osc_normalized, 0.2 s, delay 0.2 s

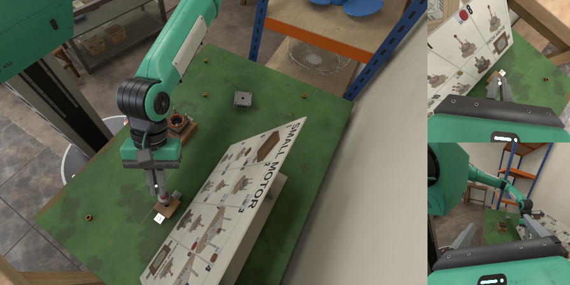R 324 -310 329, 14 99 -7, 90 -10 42, 110. L 603 -109 129, 27 -43 -86, -85 -53 0, 7. Base. Camera 795 -177 617, -27 42 -87, 84 54 0

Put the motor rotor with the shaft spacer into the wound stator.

[0.000, 0.003, 0.001, 0.000, 0.000, 0.000, -1.00, -0.137, 0.243, 0.110, -0.001, 0.011, 0.218, 1.00, 0.000, 0.000, 0.000]
